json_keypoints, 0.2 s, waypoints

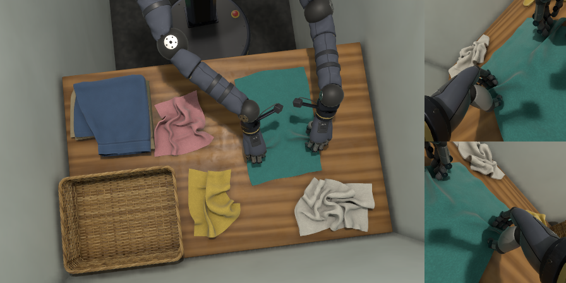R 726 67 17, 2 0 -100, 99 14 3, 36, tips 16 27 123, 20 75 125, 4 82 125, -13 84 121, -26 82 111. L 724 270 17, 2 0 -100, -98 20 -2, 33, tips 16 -30 122, 20 -75 125, 4 -82 124, -13 -85 121, -28 -86 110. Base. Camera 784 -112 1169, -9 2 -100, 19 98 0
{"right": {"points": [723.5, 66.8, 137.1, 698.6, 63.3, 16.4, 754.3, 71.3, 17.8], "thumb": [15.8, 27.4, 123.0], "index": [20.4, 75.4, 125.1], "middle": [3.8, 82.1, 124.9], "ring": [-13.0, 83.8, 121.3], "little": [-26.3, 81.7, 111.1]}, "left": {"points": [722.0, 270.7, 136.8, 698.4, 275.6, 16.3, 750.4, 264.8, 17.4], "thumb": [16.1, -30.5, 122.1], "index": [20.5, -75.3, 124.7], "middle": [4.0, -81.9, 124.2], "ring": [-12.9, -84.6, 121.4], "little": [-27.7, -85.8, 109.5]}, "base": [0.0, 0.0, 0.000]}

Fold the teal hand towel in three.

{"right": {"points": [723.9, 66.5, 135.0, 717.4, 65.6, 14.8, 737.2, 68.4, 15.3], "thumb": [18.8, 55.4, 112.0], "index": [20.4, 55.4, 120.1], "middle": [3.8, 66.1, 121.9], "ring": [-13.0, 70.8, 121.3], "little": [-27.3, 72.7, 109.1]}, "left": {"points": [722.3, 270.8, 135.5, 716.0, 272.1, 15.3, 735.5, 268.0, 15.9], "thumb": [18.1, -56.5, 112.1], "index": [20.5, -56.3, 120.7], "middle": [4.0, -65.9, 122.2], "ring": [-12.9, -71.5, 121.4], "little": [-27.7, -73.8, 109.5]}, "base": [0.0, 0.0, -0.001]}
